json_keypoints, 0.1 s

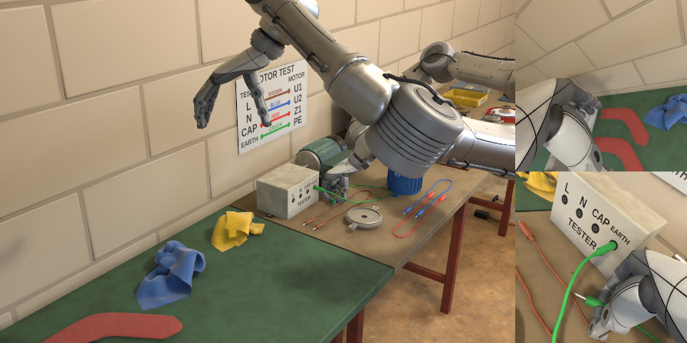R 685 -230 2, -3 12 -99, 97 25 0, 0, tips 18 41 121, 19 61 122, 7 47 75, -11 43 67. L 611 453 512, 0 0 -100, -89 -46 0, 104, tips 9 10 133, 25 -112 135, 6 -113 135, -11 -113 131. Camera 64 1250 833, 48 -77 -41, -85 -52 -2
{"right": {"points": [688.4, -244.3, 121.0, 675.0, -232.8, 1.8, 694.3, -227.8, 1.8], "thumb": [18.2, 41.1, 120.8], "index": [19.2, 61.0, 121.6], "middle": [7.2, 47.0, 75.3], "ring": [-10.8, 43.3, 66.8]}, "left": {"points": [611.0, 453.2, 631.9, 556.3, 424.8, 511.8, 666.1, 481.7, 512.0], "thumb": [8.8, 9.9, 133.1], "index": [24.9, -112.5, 134.8], "middle": [6.5, -112.6, 135.3], "ring": [-11.4, -113.2, 131.3]}}

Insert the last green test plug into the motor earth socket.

{"right": {"points": [688.4, -244.6, 119.8, 674.9, -233.2, 0.7, 694.2, -228.2, 0.7], "thumb": [21.8, 71.2, 103.9], "index": [26.2, 32.5, 102.0], "middle": [7.2, 47.0, 72.3], "ring": [-10.8, 44.3, 63.8]}, "left": {"points": [611.2, 453.3, 631.7, 556.5, 424.9, 511.6, 666.3, 481.8, 511.8]}}
